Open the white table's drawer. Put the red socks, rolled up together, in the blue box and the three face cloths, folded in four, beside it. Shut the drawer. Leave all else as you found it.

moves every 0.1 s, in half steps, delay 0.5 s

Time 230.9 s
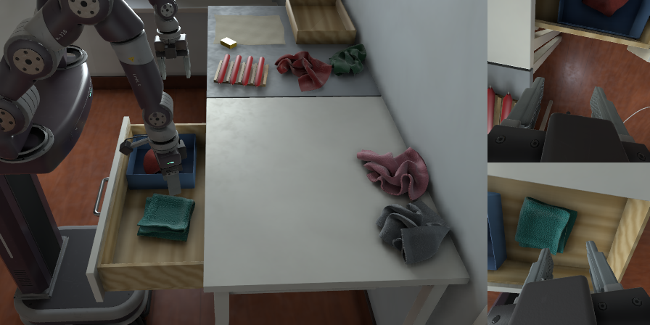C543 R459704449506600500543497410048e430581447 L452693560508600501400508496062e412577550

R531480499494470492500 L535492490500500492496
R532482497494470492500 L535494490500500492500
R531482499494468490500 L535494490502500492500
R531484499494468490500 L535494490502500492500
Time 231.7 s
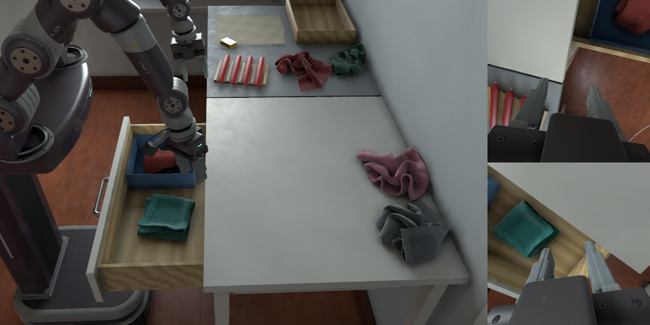C543 R473696449515599499578487439045e428579447 L467691555519598501402519496055e416578547

R531488501494470492500 L535496492500500492496
R531488501492470492500 L534496494500500492500
R531490501494468490500 L536496496500500492500
R531492501494470490500 L533496498499500494500
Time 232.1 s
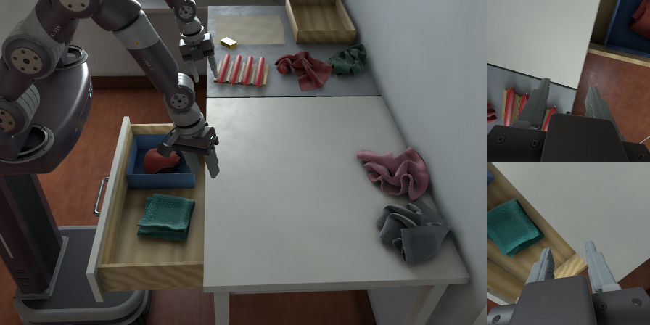C543 R481692449523597499591478464045e428579447 L476690553525597502403525496051e419580545

R527494500494474492500 L529496499501500494500
R520496503495478495500 L523496499501500494500
R512496501497484495500 L515498497499500496497
R506496499 L508498500499500498497
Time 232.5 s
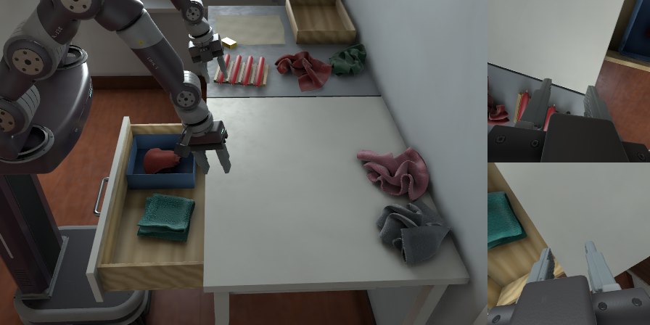C543 R488690449528596499595472484045e428579447 L484689551530596502405530496047e421581545

L500498500500500498500
L498498500
hold
hold
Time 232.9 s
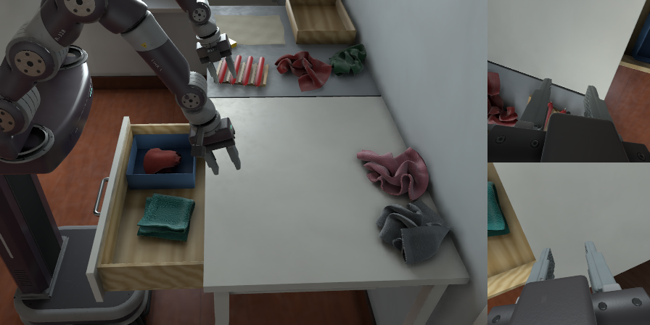C543 R493689449533594501594467504045e430581446 L490689551533594502406533496047e424583545

hold
B502498500
B510490500
B520480500
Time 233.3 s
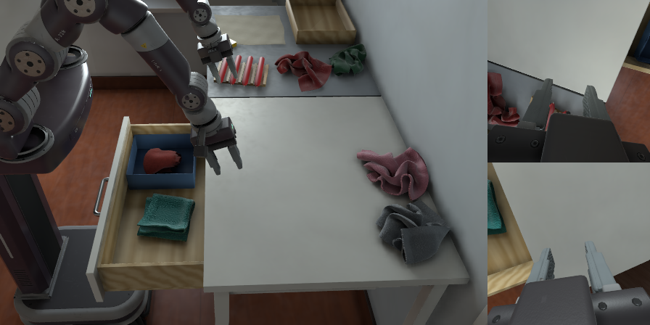C543 R494689449534594502594466505045e430581446 L491689551534594502406534496044e424584545

B529471499
B536464499
B540459499
B541458499
R496498501 B538460499
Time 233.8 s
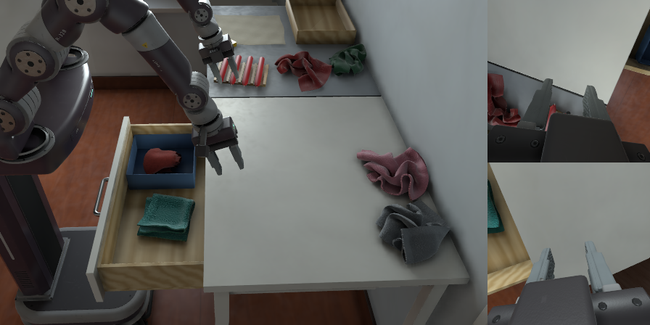C543 R496688447534594501594466505045e432581444 L493689549535594502406535496044e426584543

B534465499
B527472500
B518482500
B508492500
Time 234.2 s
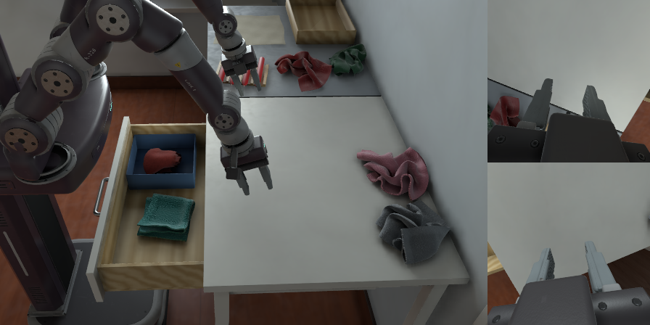C543 R514689430533594501594466505045e447581430 L511689532534594502406534496044e442584529

hold
hold
hold
hold
